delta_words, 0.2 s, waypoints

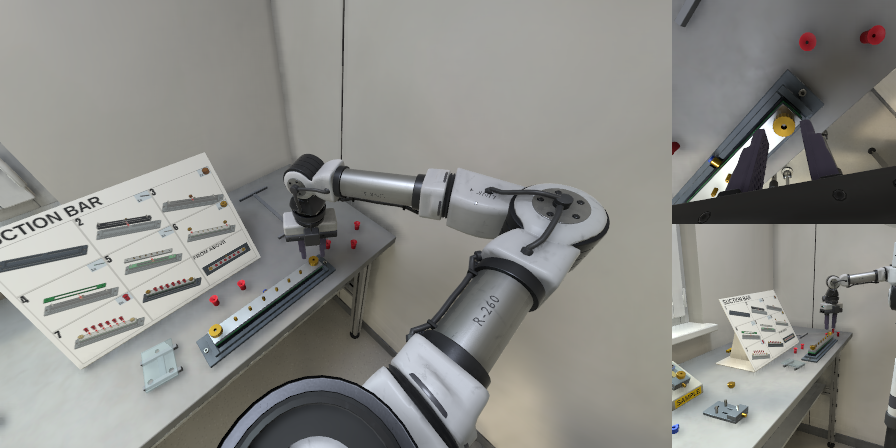R -56 513 404, -1 100 1, 99 1 15, 33. Base. Head -9 46. Camera 598, 0 72 70, 100 0 0

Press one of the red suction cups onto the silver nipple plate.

R left 12 up 19 away 13 tipaway 3 ccw 6 tipleft 1 B500500500
